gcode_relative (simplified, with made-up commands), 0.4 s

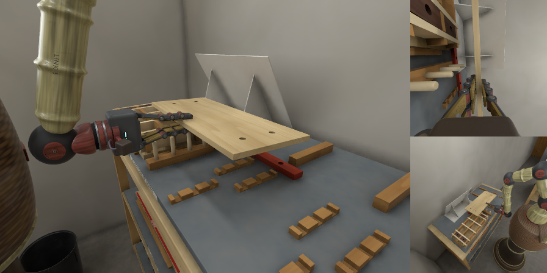R 517 -151 142, 97 -24 -4, 4 -1 100, 12. Base. Camera 184 -571 321, 64 67 -38, 71 -70 -3

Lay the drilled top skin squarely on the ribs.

G91 G1 X17.1 Y77.6 Z-0.2 A0.0 B0.0 C0.0 S0.0
